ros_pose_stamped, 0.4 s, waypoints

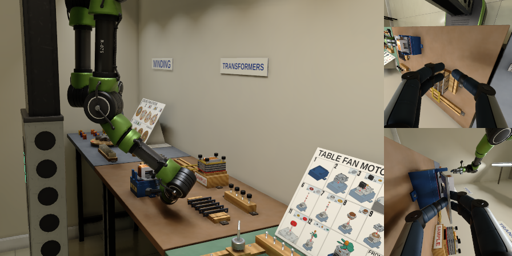R 263 -109 906, 0 100 7, 0 -7 100, 0, tips 0 -7 144, 12 7 146, -12 7 147. L 257 395 987, 0 -60 -80, 0 80 -60, 13, tips 0 16 145, 12 -15 146, -12 -15 147. Base. Camera -216 -1375 1340, 43 88 -17, 90 -44 2
right_pose: {position: {x: 0.2634, y: -0.1087, z: 0.9064}, orientation: {x: 0.001, y: 0.684, z: 0.730, w: 0.001}}
right_gripper: {position: 0.0000}
right_thumb: {thumb_x: 0.0000, thumb_y: -0.0073, thumb_z: 0.1438}
right_index: {index_x: 0.0115, index_y: 0.0074, index_z: 0.1464}
right_middle: {middle_x: -0.0115, middle_y: 0.0073, middle_z: 0.1467}
left_pose: {position: {x: 0.2573, y: 0.3945, z: 0.9870}, orientation: {x: 0.001, y: -0.949, z: 0.314, w: 0.002}}
left_gripper: {position: 0.0132}
left_thumb: {thumb_x: 0.0000, thumb_y: 0.0156, thumb_z: 0.1450}
left_index: {index_x: 0.0115, index_y: -0.0146, index_z: 0.1463}
left_middle: {middle_x: -0.0115, middle_y: -0.0149, middle_z: 0.1465}
base: {forward: 0.0000, left: 0.0000, turn_left: 0.000}

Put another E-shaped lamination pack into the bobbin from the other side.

right_pose: {position: {x: 0.2628, y: -0.0994, z: 0.8985}, orientation: {x: 0.002, y: 0.661, z: 0.751, w: 0.001}}
right_thumb: {thumb_x: 0.0000, thumb_y: 0.0199, thumb_z: 0.1277}
right_index: {index_x: 0.0115, index_y: -0.0196, index_z: 0.1304}
right_middle: {middle_x: -0.0115, middle_y: -0.0206, middle_z: 0.1298}
left_pose: {position: {x: 0.3551, y: 0.3379, z: 0.9522}, orientation: {x: 0.001, y: -0.994, z: 0.107, w: 0.001}}
left_gripper: {position: 0.0136}
left_thumb: {thumb_x: 0.0000, thumb_y: 0.0139, thumb_z: 0.1449}
left_middle: {middle_x: -0.0115, middle_y: -0.0136, middle_z: 0.1465}
base: {forward: 0.0004, left: -0.0007, turn_left: 0.000}
